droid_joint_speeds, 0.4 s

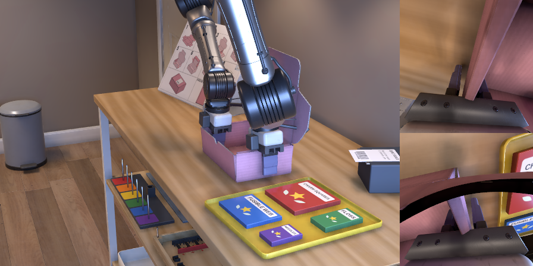R joints 14 16 -70 87 15 -84 66, 276 -51 25, 0 -13 -99, 1 -99 13, 22. L joints 43 32 -119 100 31 -64 -82, 231 182 25, 0 14 -99, 0 -99 -14, 22. Torso joints 674. Base. Camera -396 -1339 645, 34 88 -34, 93 -36 -1

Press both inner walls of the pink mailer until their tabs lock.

[0.00, -0.01, 0.00, -0.03, 0.00, 0.02, 0.00, 0.77, 0.00, 0.00, 0.00, 0.00, 0.00, 0.00, 0.00, 0.77, 0.000, 0.000, 0.000, 0.000]
